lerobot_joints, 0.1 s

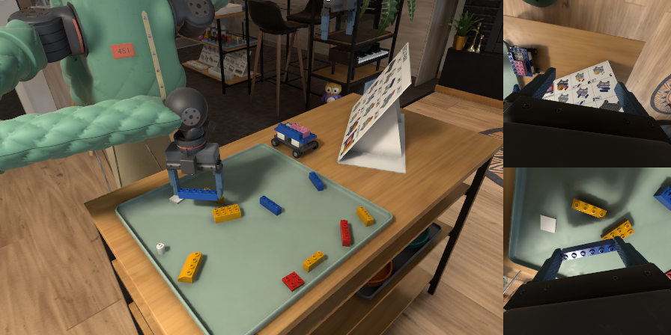R joints 80 39 -87 117 -99 90 -60, 658 -73 76, 0 0 -100, 68 73 0, 95. L joints 31 123 -32 127 115 -76 17, 438 600 300, 0 0 -100, 0 100 0, 110. Torso joints 612. Base. Camera 1260 -322 558, -69 46 -55, 57 82 -3
{"right_j1.pos": 80.1, "right_j2.pos": 39.1, "right_j3.pos": -86.9, "right_j4.pos": 116.7, "right_j5.pos": -98.6, "right_j6.pos": 90.5, "right_j7.pos": -59.7, "right_grip.pos": 86, "left_j1.pos": 30.9, "left_j2.pos": 123.2, "left_j3.pos": -32.0, "left_j4.pos": 127.4, "left_j5.pos": 114.8, "left_j6.pos": -75.8, "left_j7.pos": 16.6, "left_grip.pos": 100, "t1.pos": 611.6, "forward.pos": 0.0, "left.pos": 0.0, "turn_left.pos": 0.0}

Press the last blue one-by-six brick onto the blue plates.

{"right_j1.pos": 80.1, "right_j2.pos": 33.9, "right_j3.pos": -86.4, "right_j4.pos": 116.3, "right_j5.pos": -98.6, "right_j6.pos": 91.8, "right_j7.pos": -49.6, "right_grip.pos": 77, "left_j1.pos": 30.9, "left_j2.pos": 123.3, "left_j3.pos": -31.9, "left_j4.pos": 127.5, "left_j5.pos": 114.8, "left_j6.pos": -75.9, "left_j7.pos": 16.7, "left_grip.pos": 100, "t1.pos": 611.6, "forward.pos": 0.0, "left.pos": 0.0, "turn_left.pos": 0.0}
